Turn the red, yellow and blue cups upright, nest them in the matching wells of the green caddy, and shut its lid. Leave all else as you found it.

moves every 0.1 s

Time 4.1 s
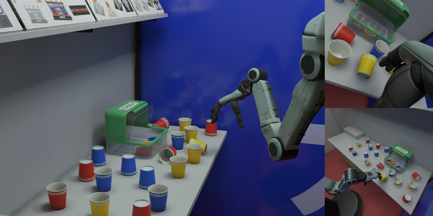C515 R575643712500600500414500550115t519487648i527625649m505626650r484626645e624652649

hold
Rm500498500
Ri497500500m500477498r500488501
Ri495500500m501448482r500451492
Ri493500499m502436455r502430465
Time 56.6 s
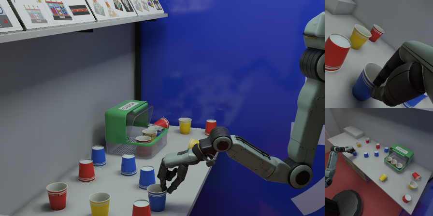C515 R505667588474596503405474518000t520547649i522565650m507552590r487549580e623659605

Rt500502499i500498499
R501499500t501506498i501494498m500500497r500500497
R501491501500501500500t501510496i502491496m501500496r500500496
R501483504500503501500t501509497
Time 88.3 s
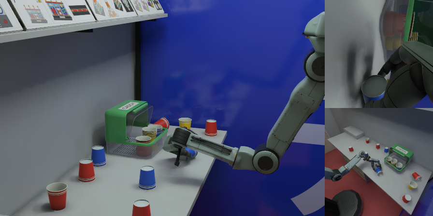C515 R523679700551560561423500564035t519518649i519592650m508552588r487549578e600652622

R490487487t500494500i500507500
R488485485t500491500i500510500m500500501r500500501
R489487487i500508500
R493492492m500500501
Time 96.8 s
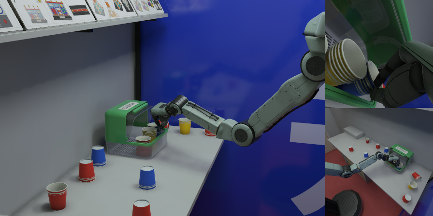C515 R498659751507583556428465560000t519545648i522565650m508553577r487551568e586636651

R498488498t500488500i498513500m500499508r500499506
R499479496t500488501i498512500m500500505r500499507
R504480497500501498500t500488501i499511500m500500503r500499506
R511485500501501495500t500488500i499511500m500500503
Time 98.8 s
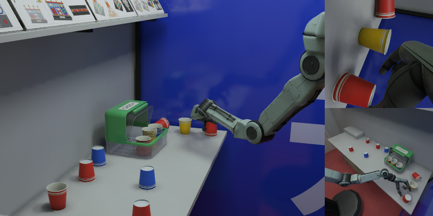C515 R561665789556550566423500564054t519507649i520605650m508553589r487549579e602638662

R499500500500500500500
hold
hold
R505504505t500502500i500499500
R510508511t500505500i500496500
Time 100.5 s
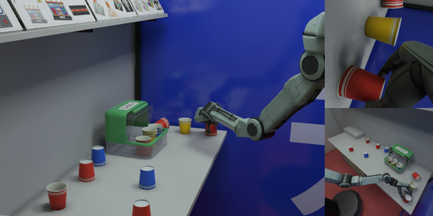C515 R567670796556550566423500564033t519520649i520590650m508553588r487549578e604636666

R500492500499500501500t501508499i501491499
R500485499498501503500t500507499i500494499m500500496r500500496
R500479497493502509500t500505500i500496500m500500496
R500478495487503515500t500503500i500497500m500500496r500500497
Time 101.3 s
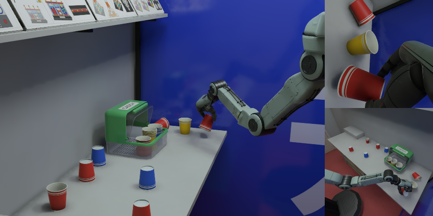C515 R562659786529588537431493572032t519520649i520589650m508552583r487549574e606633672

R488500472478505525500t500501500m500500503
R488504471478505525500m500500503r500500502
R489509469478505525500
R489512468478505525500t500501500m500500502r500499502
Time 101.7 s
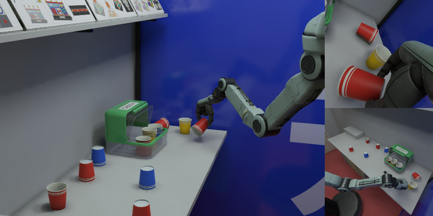C515 R555661771494600506440492579032t519520649i520590650m508552586r487549576e611634672

R489516467478505524500
R491520469479505524500
R493523473480505523500
R496524478482504521500m500500501
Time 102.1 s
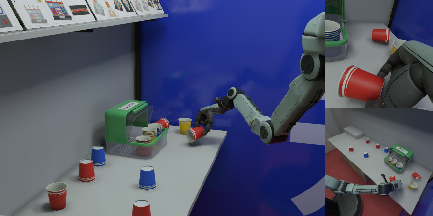C515 R550670758461590479447496585032t519520649i520590650m508552587r487548577e618640667

R498523485485503517500
R500522492489503513500r500500501
R501518497494502507500t500501500
R501514499
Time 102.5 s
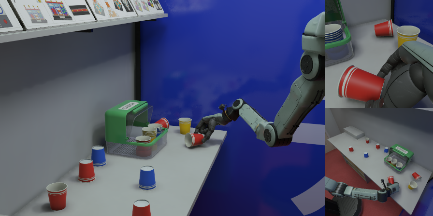C515 R549678754447579470450500587032t519520649i520590650m508552588r487548578e622643665

R500508499
hold
hold
hold
R500501500t500501500i500499500
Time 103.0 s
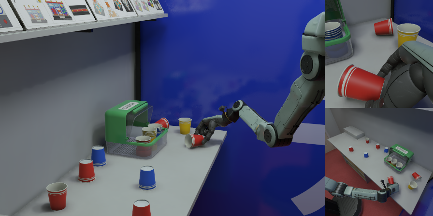C515 R549679754447579470450500587032t519520649i520590650m508552588r487548578e622643665

R500502500t499500500i500499500
Rt500499500i500501500
hold
R500499500t500498500i500502500
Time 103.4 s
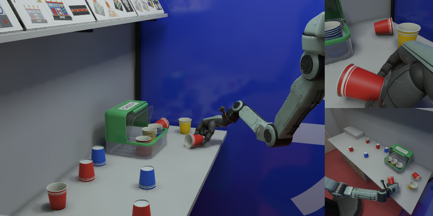C515 R549679754447579470450500587034t519519649i520591650m508552588r487548578e622643665

R501497500i500502500
R505490503t500495500i500505500
R510484506t500492500i500509500m500500501r500500501
R513480508t501491500i500510500
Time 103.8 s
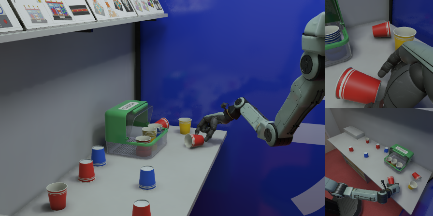C515 R552674756447579470450500587044t519513649i520598650m508552588r487548579e623642666

R512482507t501494500m500500501
R507489504m500500501
hold
hold
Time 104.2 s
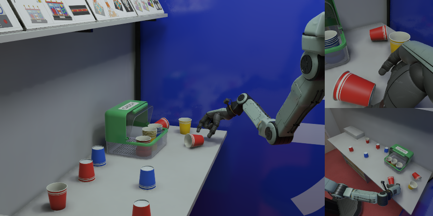C515 R555670757447579470450500587050t520508649i520603650m508552589r487548579e624641667

hold
hold
hold
hold
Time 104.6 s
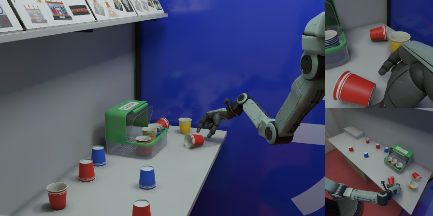C515 R554671757447579470450500587050t520508649i520603650m508552589r487548579e624641668

hold
hold
R499494500502499496500t500504500i500498500
R496487498505497491500t500507500i500494500
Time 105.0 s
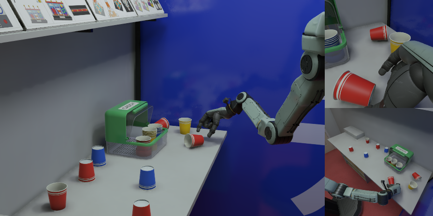C515 R554669757450582471449500586048t520510649i520602650m508552589r487548579e623641668

R491480495510495484500t500510500i500491500
R487478491513494478500t500511500i500489500
R481478486516493474500t500511500i500489500
R477480482517492472500t499510500i500489500
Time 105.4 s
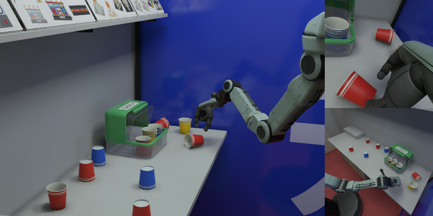C515 R549661753483598487442501581029t520523649i520589650m508552589r487548579e614639667

R474484479517491471500t500509500i501489500
R472490477517491471500t500509500
R471497476518491471500t500509500i500494500
R472502476518492471500t500504500i500496500
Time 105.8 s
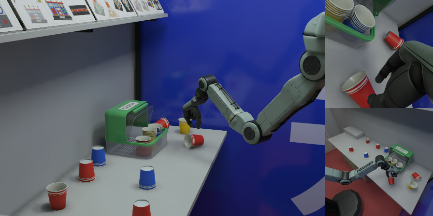C515 R541658746521597509434507575015t519533649i520579650m508552589r487548579e599638660

R473509477518492471500i500499500
R475515478518491471500t501503499i501494499m500500499
R478522480517491472500t500501500i500499500m499500500
R482526484517492473500t500502499i500497499
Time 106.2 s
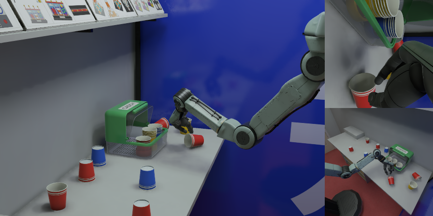C515 R531664737559571539431519570009t520536649i521575650m508552589r487548579e587638649

R488526489515493476500t500500501i500501500m500500501
R493523493512493480500i500501500
R498517497509495485500
R501511499507496490500
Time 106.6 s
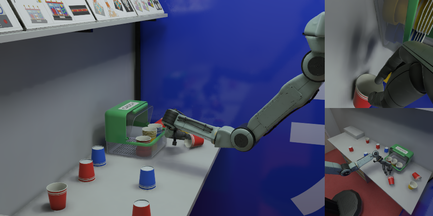C515 R529671736571545554432527568009t520536649i521576650m508552590r487548579e583638643

R501505500504498495500t500500499
hold
hold
R500500500
R502500501t500501500i500499500
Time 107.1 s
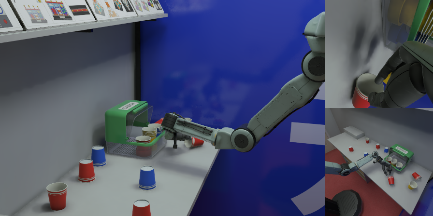C515 R529672736572541556432527568009t520536648i521576650m508552590r487548579e583638642

R509502505t500504500i500496500
R515503510
R517504510t500504500i501496500
R514503508t500503500i501496500
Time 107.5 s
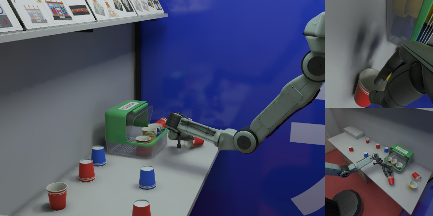C515 R534673739572542556432527568004t520540648i521572650m508552590r487548579e587640642

R508502505t499503500i500496500
R504501502t500503500i500496500
R502501500t500504500i500496500
Rt500504500i500496500
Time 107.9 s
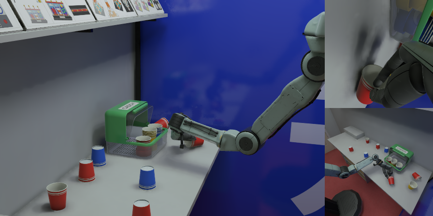C515 R537674740572542556432527568000t520543648i522567650m508552590r487548579e588641642

Rt500504500i501496500
Rt500504500i501496500
Rt500504500i500497500
R500498500t500501500i500498500
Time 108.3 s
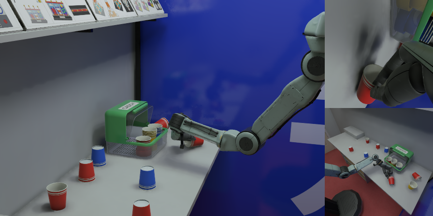C515 R537674740572541556432527568000t520547649i522564651m508552590r487548579e588641642

R500491500499500501500t500504498i500495498m500500498r500500499
R500481499498500503500t501508497i502491496m500499496r500500496
R501471494495500508500t501510496i502491496
R502463488492500513500i502491497m500500496r500500496
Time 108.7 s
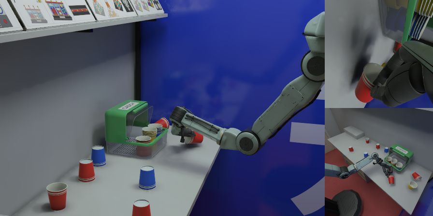C515 R537666739569548554430525567000t520548648i523562650m508552586r487548576e589642642

R499456481489500517500t501509497i501491497m500500496r500500497
R495452476487500520500t501508498m500500496r500500497
R489450472485500523500m500500496r500501497
R482452469483500526500
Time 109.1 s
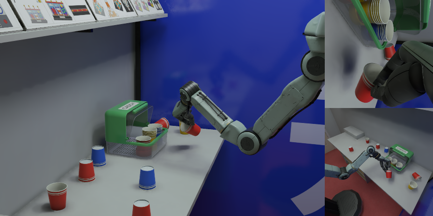C515 R534647728549575544423514562000t520548648i522562650m508552581r487549572e590642644

R474458469482500529500m500500496r500501497
R467467472481500529500
R460479478481500529500m500501497r500501497
R453491484481500530500
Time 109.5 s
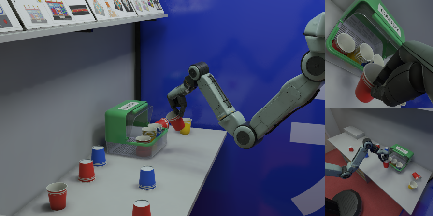C515 R520634716516596525420498560000t520548648i522563650m508552578r487550569e587638650

R450503492482500528500
R451512499484500524500m500501499r500502499
R457517504488500519500
R464519508492500514500
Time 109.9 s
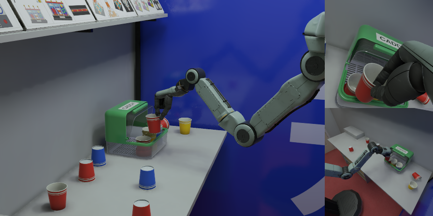C515 R496638713477597500424482562000t520548648i522563650m508554576r487552567e588637652

R471518508496500509500
R479515507
R487509504
hold
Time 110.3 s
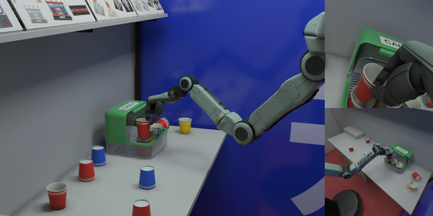C515 R486643716470595496425479562000t520548648i522563650m508554576r487552567e587635653

R499501500
hold
hold
R500501499502501500500
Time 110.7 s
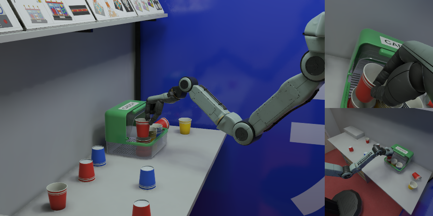C515 R486644716469595496425478563000t520548648i522563650m508554576r487552567e587635653

R501501496506502499500
R501507495507502499500
R500515497
R500522499
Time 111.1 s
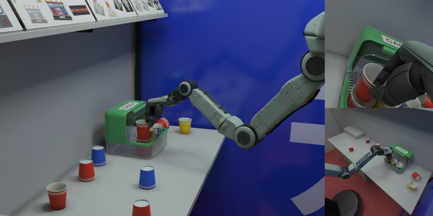C515 R486647715470595504426474563000t520548648i522563650m508554576r487552567e588638649

R500524501
R501524500
R501524500
R500520500
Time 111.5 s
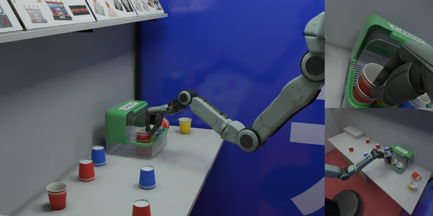C515 R486658715470595504426475563000t520548648i522563650m508554576r487552567e591641647

R500515500
R500509500
hold
R500501499
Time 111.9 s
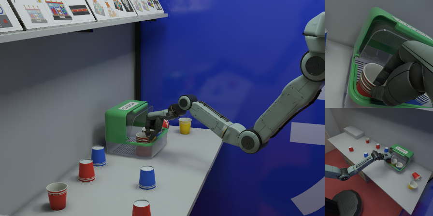C515 R486662715470595504426474563000t520548648i522563650m508554576r487552567e592642646

hold
hold
hold
Rt501504499i501496499
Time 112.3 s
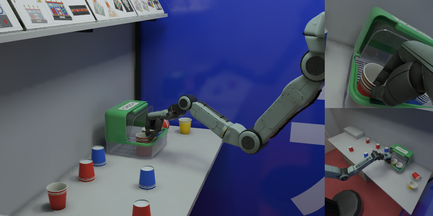C515 R486662715470595504426474563000t520548648i522563650m508554576r487552567e592642646

R500500500500500499500t500499500i500501500
hold
Rt500499500
R500500501t500499500i500501500
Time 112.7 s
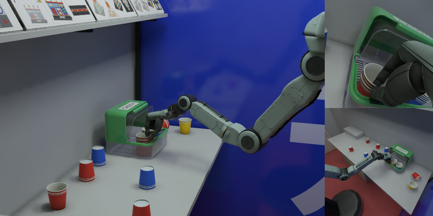C515 R486662715471596504426475563000t519547648i522564650m508554576r487552567e592642646

R499499501t500498500
R499498501t500494500i499506500m500500501r500499501
R499496501t500491500i498510500m500497504r500498506
R499488501t500489500i498512500m500499509r500497508
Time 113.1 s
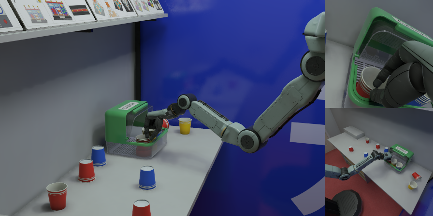C515 R485661715471596504426475563001t519541648i522569650m508553577r487551569e591641647

R501480500499500501500t500488500i498512500m500499506r500497508
R504481496496498501500t500488500i498512500r500499506
R507488491492496502500t500488500i499512500m500500503r500500504
R512494482487494503500t500489500i499511500r500500503
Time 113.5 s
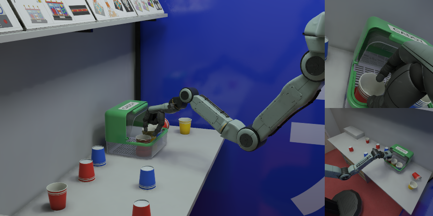C515 R487655714470595499425477562020t519529649i520583650m508552584r487548577e591640649

R517497472483492504500t500489500i500511500
R520499460480490505500t500489500i500511500m500500503
R519500450477488506500t500488500i500511500m500500503
R514501444475487506500t500489500i500510500
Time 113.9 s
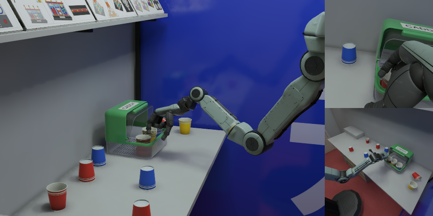C515 R494653698465589471419486557041t519515649i519597650m508552588r487548580e598645647

R507503441474487506500t500494500
R501507440473487506500
R496511440474488506500
R491514444478490505500
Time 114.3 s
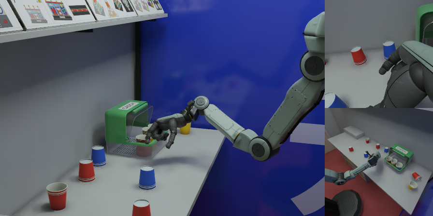C515 R495655668466564431409498542053t519507649i519605650m508552589r487548580e603649642

R488518449483491504500
R488519456489495503500
R489519463495498502500
R492515473
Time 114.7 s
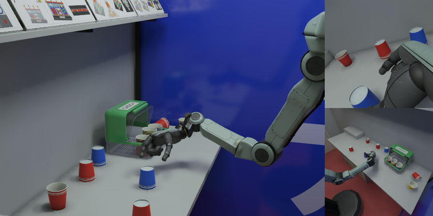C515 R491661650470551419406500535053t519507649i519605650m508552589r487548580e604651635

R494511482499500500500
R497505491
R499502497
hold
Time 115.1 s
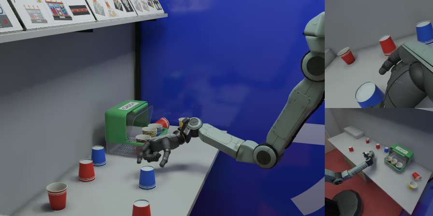C515 R488665643471550418406500534053t519507649i519605650m508552589r487548580e604652633

hold
R498505493t500503500
R495509487t500507500i500496500
R494510485t501510500i500493500
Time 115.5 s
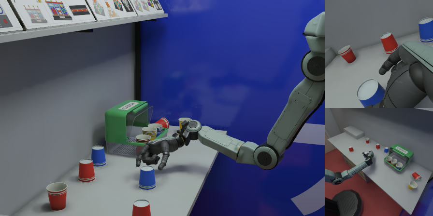C515 R487667639471550418406500534047t519511649i519603650m508552589r487548580e605652632

R495509486t501511500i500490500
R496507490t500504500i500490500
R497504493t500503500i500496500
R499502496t500502500i500496500
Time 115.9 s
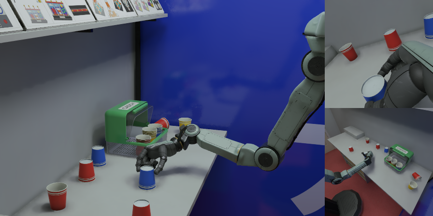C515 R485670635471550418406500534035t519519649i519593650m508552589r487548580e605653630

Ri500496500
Rt500499500i500498500
Rt500502500i500497500
Rt500507499i501494499m500500498r500500498
Rt500511499i501490499m500500496r500500496
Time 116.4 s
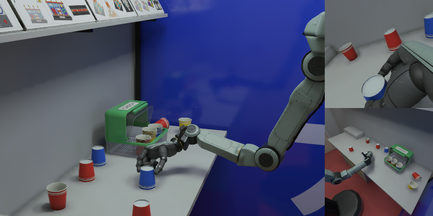C515 R486670635470550418406500534033t519520649i520591650m508552588r487548579e605653629

Ri501491499
R500499500t501508499m500500496r500500496
R500492500501500500500t500506499i500494499m500500496r500500497
R500485500504500500500t500504499i500496499m500500496r500500497
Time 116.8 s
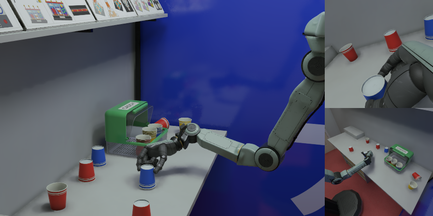C515 R485668635470551419406500534031t519521648i519589650m508552583r487548574e605653629

R504482500512498498500t500503500i500497500r500501498
R508482501520496496500t500502500i500498500m500501500
R512485505527496496500t500501500i500499500m500500502r500501501
R516490511530495495500m500500503r500500503
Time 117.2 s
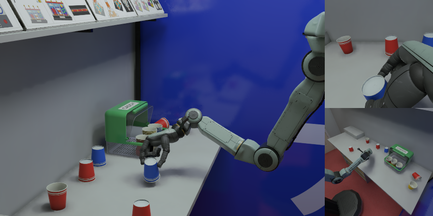C515 R490662638477576439404495529032t519521648i519590650m508552582r487549573e604653629

R518495517531495494500m500500503
R518499521531495494500t500501500m500500503r500499503
R519502523532494494500
R519505525532494494500m500500502r500500502
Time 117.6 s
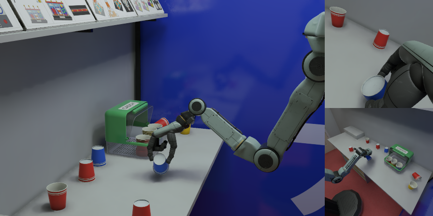C515 R498663647486595474402492520032t519520648i519590650m508552586r487548576e603653627

R519507526532494494500t500501500
R519509526532495494500
R520512524532495494500m500500501r500500501
R519514521532495494500i500499500
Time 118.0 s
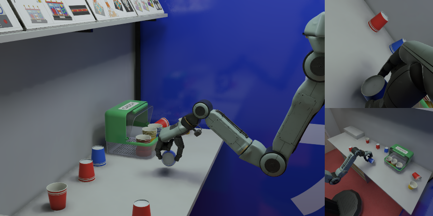C515 R506666660495598520401493509032t519520649i519590650m508552587r487549577e608655622

R517516515530495494500t500501500
R515518509527496495500
R511519504521496496500
R507519501515497497500
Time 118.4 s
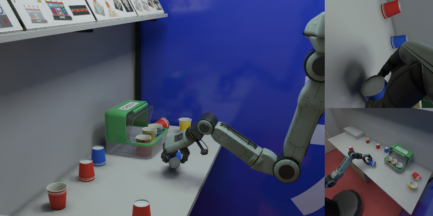C515 R513674667500582557400499501032t519520649i519590650m508552587r487549578e618659616

R503518500509498498500
R501515499
R500509499
R500503500
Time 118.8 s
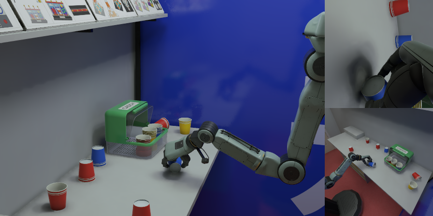C515 R514679667500579562400501500032t519520649i519590650m508552587r487549578e622659614

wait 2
R500501500i500499500
Rt500501500i500499500
Rt500499500i500501500
hold
Rt500498500i500501500
